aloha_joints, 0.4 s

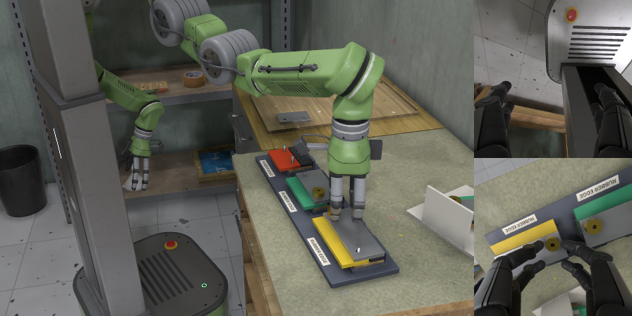R joints 83 28 34 44 131 133 -2, 152 -741 927, 0 0 -100, 64 77 0, 27, tips 18 -22 147, 18 22 146, -18 21 147, -18 -21 147. L joints -6 -23 -7 78 157 86 -111, 59 189 552, -42 0 -91, 0 -100 0, 126, tips 18 74 147, 18 -74 147, -18 -74 147, -18 74 147. Torso joints 744. Base. Camera -379 -1274 1465, 44 74 -50, 84 -53 -5
[-0.097, -0.397, -0.123, 1.353, 2.746, 1.505, -1.934, 1.00, 0.018, 0.074, 0.147, 0.018, -0.074, 0.147, -0.018, -0.074, 0.147, -0.018, 0.074, 0.147, 1.441, 0.481, 0.597, 0.760, 2.285, 2.328, -0.037, 0.21, 0.018, -0.022, 0.147, 0.018, 0.022, 0.146, -0.018, 0.021, 0.147, -0.018, -0.021, 0.147, 0.744, 0.000, 0.000, 0.000]

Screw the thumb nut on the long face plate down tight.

[-0.097, -0.397, -0.123, 1.354, 2.746, 1.504, -1.934, 1.00, 0.018, 0.074, 0.147, 0.018, -0.074, 0.147, -0.018, -0.074, 0.147, -0.018, 0.074, 0.147, 1.429, 0.365, 0.787, 0.673, 2.298, 2.306, -0.947, 0.22, 0.018, -0.022, 0.147, 0.018, 0.022, 0.147, -0.018, 0.021, 0.147, -0.018, -0.021, 0.147, 0.744, 0.000, 0.000, 0.000]
